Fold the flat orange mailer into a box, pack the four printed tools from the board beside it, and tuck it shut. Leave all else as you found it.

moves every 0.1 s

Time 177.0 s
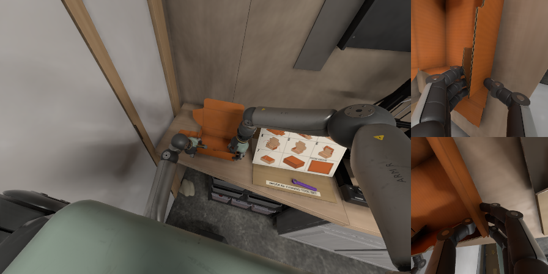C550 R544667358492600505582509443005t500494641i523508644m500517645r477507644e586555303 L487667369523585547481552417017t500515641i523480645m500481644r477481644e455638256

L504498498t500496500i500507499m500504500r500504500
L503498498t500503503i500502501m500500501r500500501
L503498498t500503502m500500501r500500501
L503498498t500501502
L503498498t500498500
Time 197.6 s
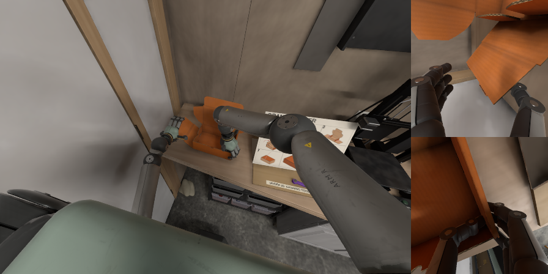C550 R538669361521598498580482443001t500503636i523516647m500522646r477507643e556564306 L460650396518542589486591460104t500562645i523442646m500441647r477441647e447639254

L491497509495492492500t500497500i500505500m500505500r500504500
L491497508495492492500t500497500m500505500r500504500
L491497509495492491500t500496500i500504500m500505500r500505500
L493497510494492491500i500504500m500505500
L495497512493492492500t500495500i500505500m500505500r500505500
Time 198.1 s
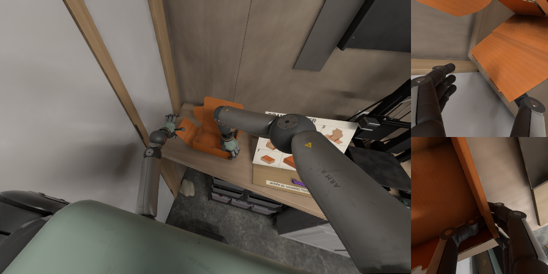C550 R538669361521598498580482443001t500503636i523516647m500522646r477507643e556564306 L454649401513548587508587451092t500557645i523448646m500448647r477448647e452638261

L496498512493491492500i500504500m500505500r500505500
L496498512493491492500t500495500i500505500m500505500r500505500
L497498512493491492500t500500499i500501500m500501500r500501500
L497497512494491492500t500495500i500503500m500502500r500502500
L499499510495492493500t500494500i500504500m500504500r500503500
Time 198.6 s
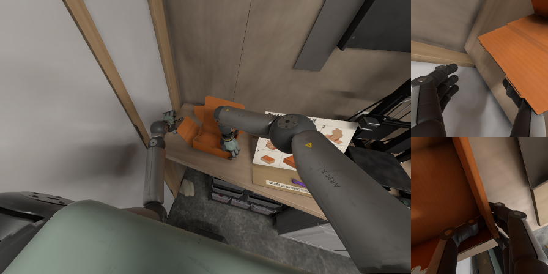C550 R538669360521598498580482443001t500503636i523516647m500522646r477507643e556564306 L451648407507557582530577444083t500553645i523453646m500452647r477452647e457636271

L501500509495494493500t500492500i500505500m500505500r500505500
L502500508496495494500t500492500i500506500m500505500r500505500
L502500507496496494500t500492500i500506500m500505500r500506500
L503500504t500492500i500506500m500506500r500506500
L502500502499499499500t500492500i500505500m500506500r500506500
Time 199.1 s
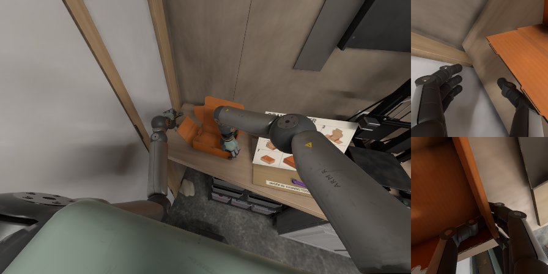C550 R538669360521598498580482443001t500503636i523516647m500522646r477507643e556564306 L452648410507561579541570442067t500543645i523460646m500459647r477459647e460634277

Lt500501500i500498500m500499500r500498500
Lt500503500r500497500
Lm500496500
Lt500499500i500501500m500501500r500501500
L505500508496497495500
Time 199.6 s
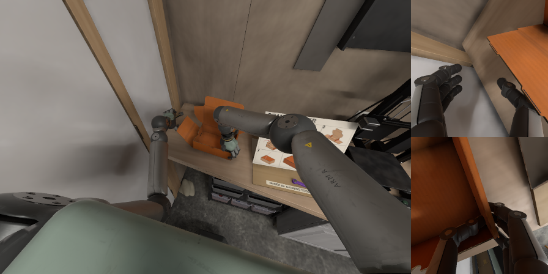C550 R538669360521598498580482443001t500503636i523516647m500522647r477507643e556564306 L452649411507562578542569441066t500543645i523459646m500459647r477459647e460634278

L510501519492494490500t500499500i500501500m500501500r500501500
L514500519490493487500t500496500i500503500m500503500r500504500
L514499511489492486500t500494499i500503500r500503500
L515498503489492486500t500485497i500508499m500508499r500508499
L515498499490492487500t500477495i500512498m500512498r500512498
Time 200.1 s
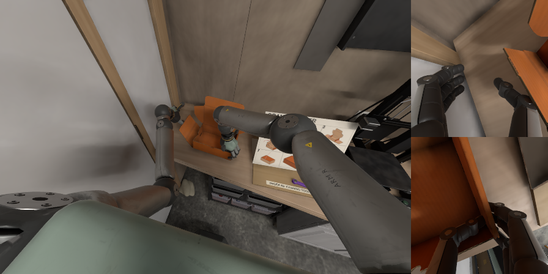C550 R538669360521598498580482443001t500503636i523516647m500522647r477507643e556564306 L458648417514573567566544439051t500533644i523465646m500465646r477465646e466627290

L516500497490492486500t500475494i500515498m500515498r500515498
L515501497489492486500t500477494i500515498m500515498r500515498
L515503496489492486500t500512504i500497502m500497502r500497502
L515503494489493487500t500522506r500493502
L515504493489493487500t500527506
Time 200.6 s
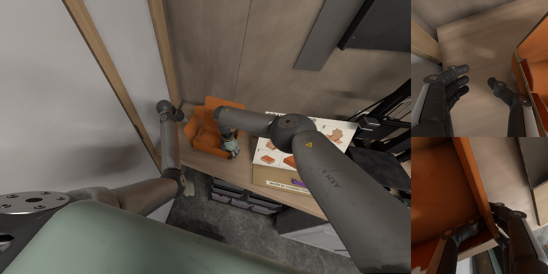C550 R538669360521598498580482443001t500503636i523516647m500522647r477507643e556564306 L466650414526580554582512444040t500529645i523471646m500471647r477471647e472621296

L515505494489492486500t500520502r500496500
L513506494490492487500m500499500
L513507494490492487500
L513508493489492486500t500502500
L513508494489492486500t500498500
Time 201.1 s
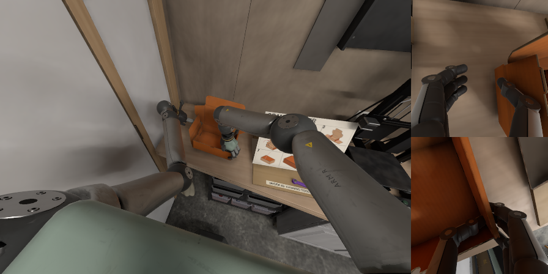C550 R538669360521598498580482443001t500503636i523516647m500522647r477507643e556564306 L473653411538581545588482456056t500543646i523469647m500469647r477469646e478616300

L513508494489493487500t500496500
L512509493489492487500t500494500
L512509493489492486500t500493500
L511509494490492487500t500493499
L508506496493495492500t500495499
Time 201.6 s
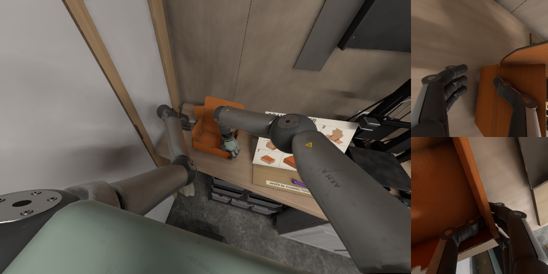C550 R538669360521598498580482443001t500503636i523516647m500522646r477507643e556564306 L480658407554576535584451477047t500534645i523469647m500469647r477469646e483611303

L504503498497498497500t500496499
hold
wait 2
Lt500501500
hold
hold
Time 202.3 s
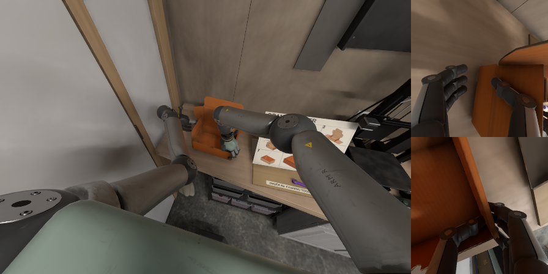C550 R538669360521598498580482443001t500503636i523516647m500522647r477507643e556564306 L480658407555576535583449478044t500531644i523469647m500469647r477469646e483611303

Lt500502501e497504497
hold
Lt500502501e494505498
Lt500502500
Lt500502500e493504501
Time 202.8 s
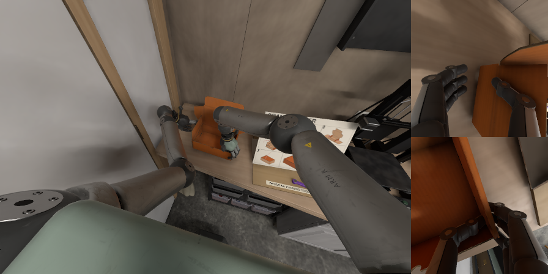C550 R538670360521598498580482443001t500503636i523516647m500522647r477507643e556564306 L480659407555576535584450478045t500532645i523469647m500469647r477469646e481613302

Le491504502
L501500500e490503503
L502500500500500499500e490502504
Lt500502500e488502505
Le487502505
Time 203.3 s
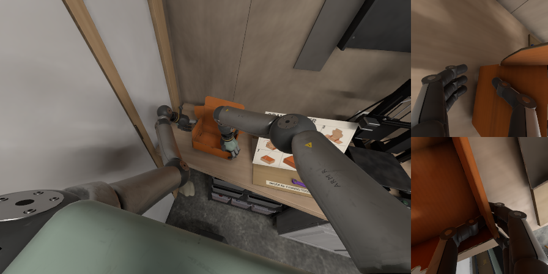C550 R538670360521598498580482443001t500503636i523516647m500522647r477507643e556564306 L480659407555576535584449479046t500533645i523469647m500469647r477469646e476615303

L501500500e485502505
Le483502506
L502499500501500500500e483503504
L506497498503501503500e489507497
L509496496505502506500
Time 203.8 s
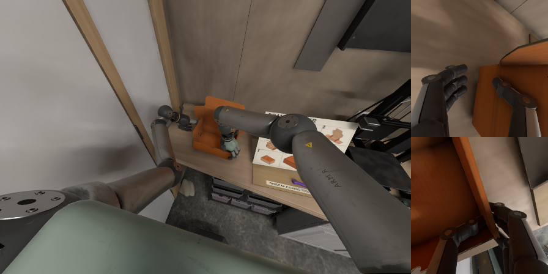C550 R538669360521598498580482443001t500503636i523516647m500522647r477507643e556564306 L481658406553577536585452477046t500533645i523469647m500469647r477469646e469617303

L512494496507502508500
L514493496508503508500t500502501
L516495495508504508500
L517498494508504509500t500507502r500501500
L518501493507504510500t500511502
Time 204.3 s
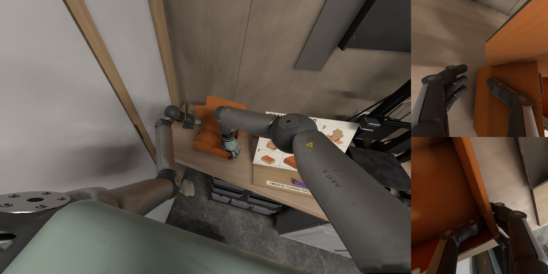C550 R539669360521598498580481443001t500504636i523517647m500522647r477507643e557564306 L486654405542578546590471467034t500521642i523469647m500469647r477469646e468623295

L519504493506504510500t500514503i500502500m500502500r500502500
L519507492506504509500t500518504
L518509493506503509500i500503500m500503500r500503500
L515511494505502508500t500518504
L511514496504500507500t500505502i500502500m500502500
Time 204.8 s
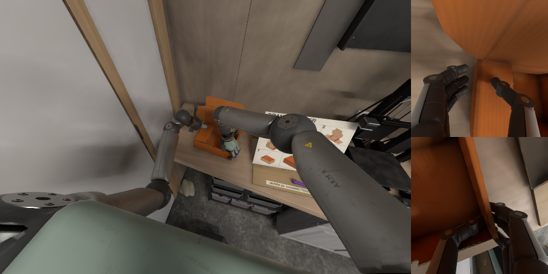C550 R538669361521598498580482443001t500503636i523518647m500522647r477505643e556564306 L493657403532579553592489461043t500533646i523472647m500472647r477472646e459629289

L506518497502499506500t500496500i500504500m500504500r500504500
L503517498t500493498i500502499m500503499r500502499
L501511500t500483495i500508498m500508498r500507498
L499505500500499501500t500483495i500508498m500508498r500508498
Lt500489497i500505499m500505499r500505499
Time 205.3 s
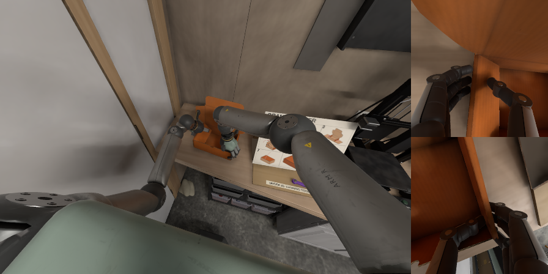C550 R538669360521598498580482443001t500503636i523518647m500522647r477505643e555564306 L495662402528579554592493462026t500522643i523480645m500479646r477478645e454630287

Lt500494499i500502500m500503500r500504500
Li500502500
L500501501m500503499
L501504504500504499500t500494499i500502500m500504499r500504500
L503508506501508497500t500493498i500502500e502496508
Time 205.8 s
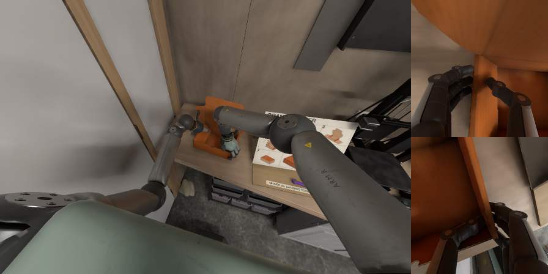C550 R538669361521598498580482443001t500503636i523518647m500522647r477505643e556564306 L495663403531579553591492459023t500521643i523481645m500480645r477480646e454630288

L503508506502507496500t500492498i500503500m500504500r500504499
L501507504503504496500t500492498i500505499m500505499r500505499
L500505502503502496500t500493498i500506499m500505499r500505499
L499504502503501496500t500492498i500506499m500506499r500505499
L499504502504501497500t500492498i500506499m500506499r500505499
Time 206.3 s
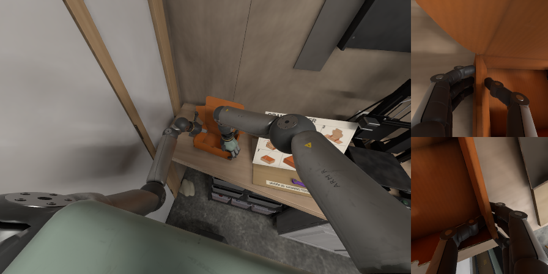C550 R538669361521598498580482443001t500503636i523518647m500522647r477505643e556564306 L494665404540573555587488453015t500517642i523484645m500484645r477484645e454630288

L499503503504501497500t500491498r500505499
L499502502503501498500t500490497i500506498m500506499r500505499
L499502501503500499500t500489497i500506498r500505499
Lt500489496i500506498m500506499r500505499
Lt500488496i500507498m500506499r500505499
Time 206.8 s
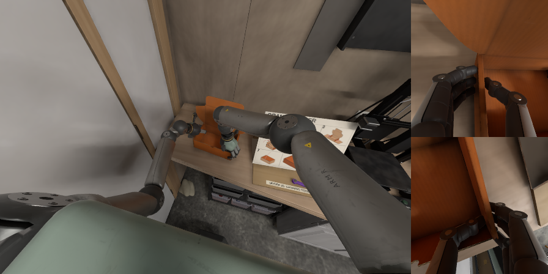C550 R538669361521598498580482443001t500503636i523518647m500522647r477505643e555564306 L494666404542570558587488451009t500514642i523487645m500487645r477487644e452632285

Lt500487495i500507498m500507498r500506498
Li500507498
Lt500485494i500508497m500508497r500507498
hold
Lt500484493i500509497m500509497r500508498
Lt500483492r500509497
hold
L501502502505499499500t500481491i500510496m500510497r500509497
L501503502511497498500t500483493i500509497m500509497r500508498
L500505502515495497500t500485494i500508497m500507498r500506498
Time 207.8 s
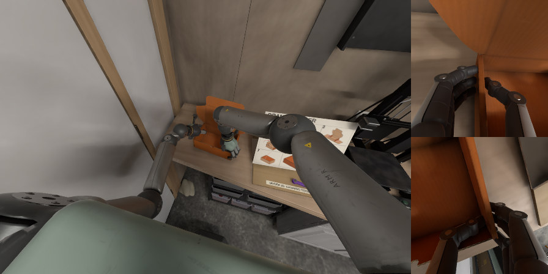C550 R538669361521598498580482443001t500503636i523518647m500522647r477505643e555564306 L494666405542562566588492452008t500514643i523489645m500489645r477489645e451633282

L500507501516495497500t500486495i500507498
L499511501511497498500t500487495i500506498m500506498r500504499
L499515502504498500500t500488495m500505498
L499519502i500505498
L499524501500499500500
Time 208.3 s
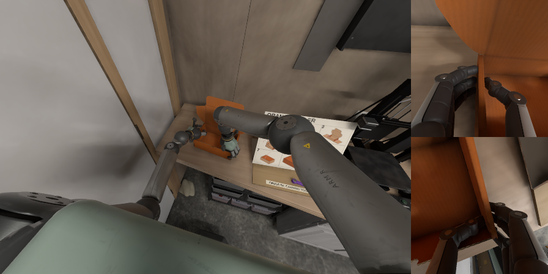C550 R538670362521598499580483443002t500503636i523518647m500522646r477504642e555565307 L494667406541553574589496454008t500515643i523489646m500489645r477489644e450635277

L499528501i500504498
L499531501
L499531501
Lt500487495
Lr500503499
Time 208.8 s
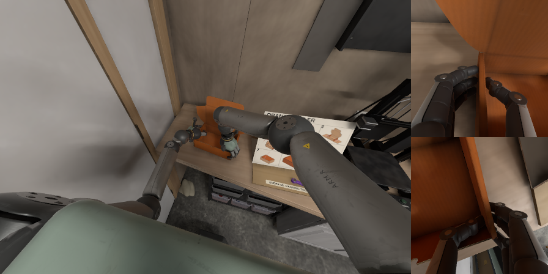C549 R538670362520598499580483443002t500503636i523518647m500522646r477503642e555565308 L494668407540556572589496454009t500516644i523490645m500490645r477489645e450635279

L499529501t500487495m500503499
hold
L499531501
L499533501
L499535501
R500503504499500500500 L500504504499500500500
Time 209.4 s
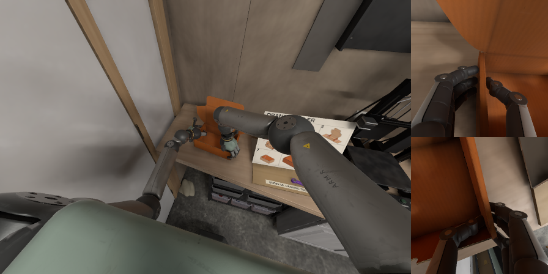C549 R538669362520598499580482442002t500502637i523517647m500522647r477503642e555565308 L494668406540558570588495453009t500517644i523490645m500490645r477490644e450635280

hold
L502502506
R501503498 Lm500505498r500504499
L500502497504499499500
L500502499503500499500t500481491i500508497m500508497r500508497
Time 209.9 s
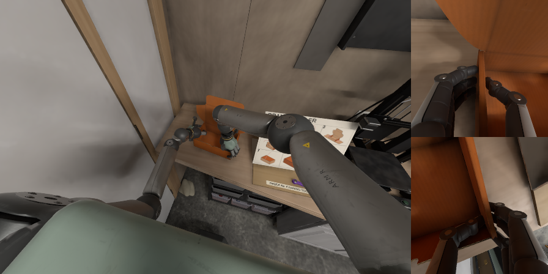C550 R538669361521598498580482442002t500502637i523517647m500522647r477503642e554564305 L494668405540559570588495453009t500515644i523489645m500489645r477489645e450634277

L500502499501501499500t500474486i500513495m500513495r500512495
L500502499499502499500t500474486
L501501499498502498500t500476487i500513494m500514494r500513495
L500501498497501499500
L497501495498499500500
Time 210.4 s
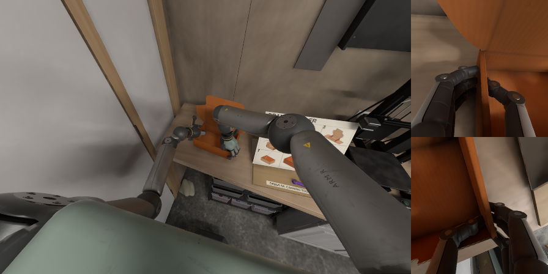C550 R538669361521598498580482442002t500502637i523517647m500522647r477503642e555564305 L493668405542562566587492452004t500512643i523491644m500491645r477490645e450634279

L495501492498498500500i500512495
L493501490497497500500
L493501490497496500500
L494501490497496500500
L494501490497497500500
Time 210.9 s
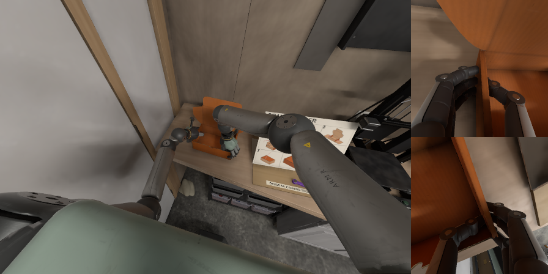C550 R538669360521598498580482443002t500502637i523516647m500522647r477504643e555564305 L490668401538564567590490458004t500512643i523491644m500491645r477490645e450635275

L494501490497497500500
Rt500512493i500483493 L495501492497497500500
hold
L499501497i500511496r500514493
hold
hold
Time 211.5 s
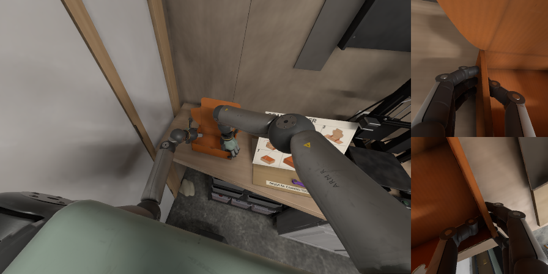C550 R538669361521598498580482443002t500502637i523515647m500522647r477505643e555564305 L488668398536565567592489462004t500512643i523492644m500491645r477490645e450636272

L501501498505498501500
L501502498511496501500
Rr500492497 L501504497513496500500
R500504498 L500506497511496500500e495503486
L500510497507498500500t500475485m500511495r500510496
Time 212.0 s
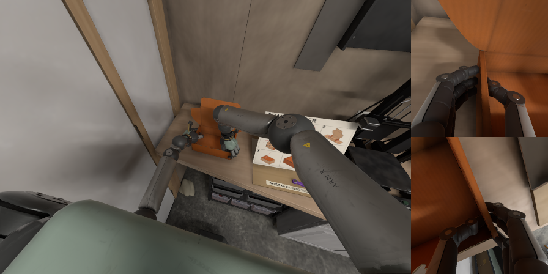C550 R538669361521598498580482443002t500502637i523515647m500522647r477505643e555564306 L488667399532554577593495464004t500513643i523492645m500492644r477492644e448638266

L501517498
L501521499
L501524498
hold
Ri500485494
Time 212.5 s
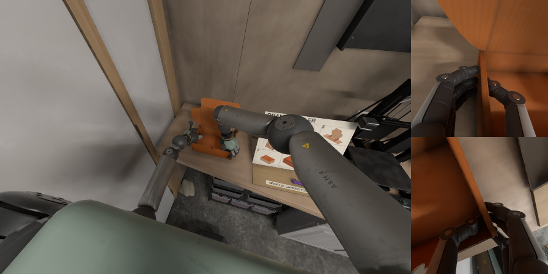C550 R538669362521598498580482443002t500502637i523514647m500522647r477504643e554565307 L488668400533556576593495463004t500513643i523491645m500492644r477492644e447637269

hold
hold
R501504498502506503500t500506496i500492497m500490497r500496498 L501521497
R502503498504512506500t500499500i500499500m500499500r500499500 L501519497
R503502498504514508500i500501500m500501500r500501500 L501517497
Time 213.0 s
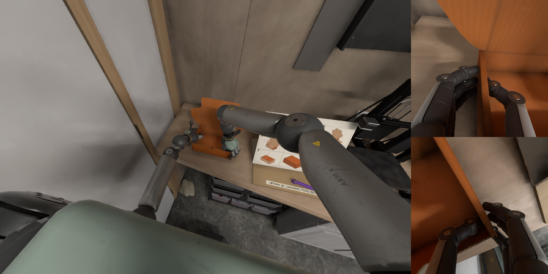C550 R538669361515599500575488434006t500500638i523514647m500523647r477506644e560564307 L488668399533556576593495463004t500513643i523491645m500492644r477492644e447637268

R504502498504514508500i500502500 L501516497
R504501499505514508500t500500499i500503500m500500499
R504500499504515508500t500500499m500500499r500500499
R505500499504515508500t500496500i500505500m500504499r500504499
R505500499504514507500t500485504i500506500m500506500r500511501
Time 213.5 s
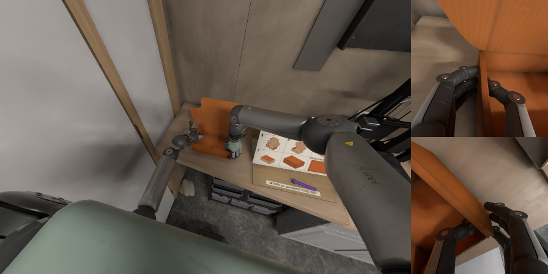C550 R539669361501600506556504417014t500495639i523518647m500527647r477510644e576564305 L488668399533556576593495464004t500513643i523491645m500491644r477492644e447637268

R505499499504514507500t500480506i500504500r500513502 L501516497
R505499499504513507500t500480506i500501500m500501500r500508502
R503498500504507504500t500479505i500503500m500502500r500506502
R500498500503501501500t500482503r500504501
R498499500503499500500t500483501i500506500m500504500r500506501
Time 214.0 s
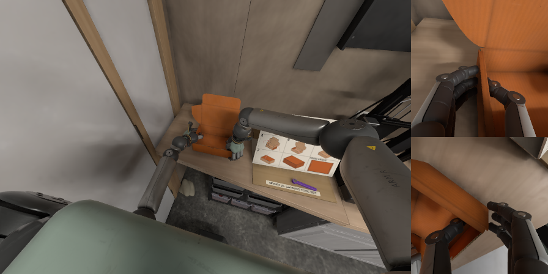C550 R540668361495599513544513411046t500467646i523523647m500531647r477522646e587565302 L488668399533554578593495464004t500513643i523491645m500491644r477492643e447638267

R498499500503499500500t500489500i500504500
R499498500503499500500t500491499i500506500m500505500r500506500
R500498501504498500500t500493499i500507500m500506500r500507500 L501515498503497500500
R501498502506493499500t500496499m500504500
R502498504509488498500t500496499i500498500m500499500r500499500
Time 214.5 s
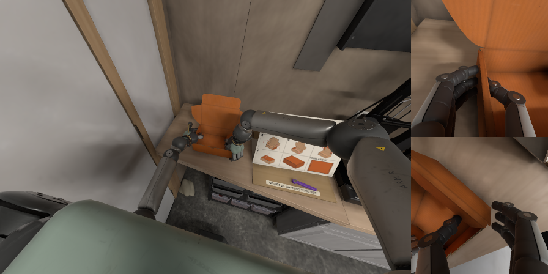C550 R539667361495598521551521417064t500456645i523531647m500537647r477531647e591564301 L488668399533553578593495464004t500513643i523491645m500492644r477492643e447638267

R503497506510486497500t500506499i500493499m500495499r500494499
R503497506510486497500t500508499
R505498507509487497500t500508500i500496499
R505499509509487497500t500506500i500498500m500497500r500498500
R505499510509488496500t500504501i500509501m500502501r500509501
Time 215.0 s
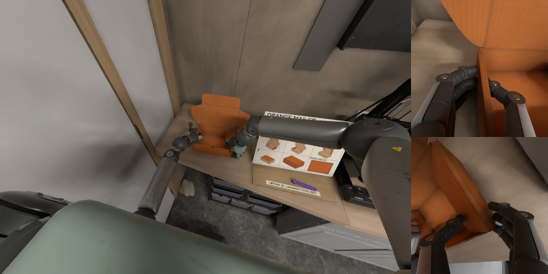C550 R541665366493593537572531437052t500463645i523525646m500532646r477526646e597561299 L488668399532552579594496465004t500512643i523490645m500491644r477492643e447638266

R505499510508488496500r500511501
R505499511508488496500r500511500
R506499512508488495500t500503500i500503500m500499500r500508500
R507499514509487494500r500507501 L500514497
R508499518509485492500i500499500m500498500r500504501 L499514497
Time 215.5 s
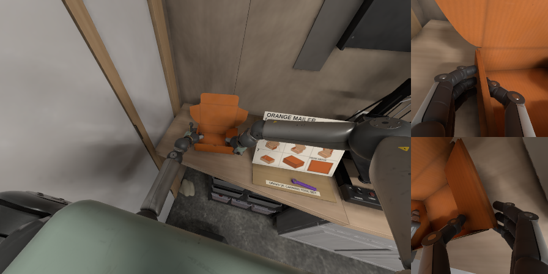C550 R543664371490587548587531461054t500465645i523533647m500536647r477530646e599559298 L488668400527552581595496470004t500511642i523487646m500489645r477491643e449638266

R508500520509485491500t500507499i500495499m500495499r500498501
R508500521510486491500t500515497i500491498m500491498r500495500
R507501519508489493500t500516496m500491498
R507502517506493495500t500512497
R506503517505496496500t500505499i500499500m500496500r500501502
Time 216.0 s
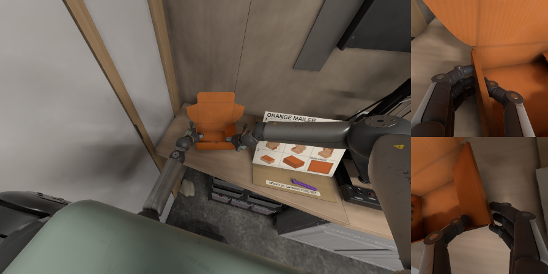C550 R545665378490582556595524482043t500471644i523527646m500532646r477525644e598558299 L487668400523554581597496475005t500508642i523483647m500485646r477488645e451638266

R505503516504497495500t500502500r500502502
R503503512504498495500
R499505505504500496500t500504500i500496500m500493499r500500501
R499507504505501496500t500505500r500500501
R500509504505502496500t500506499i500495499m500493499
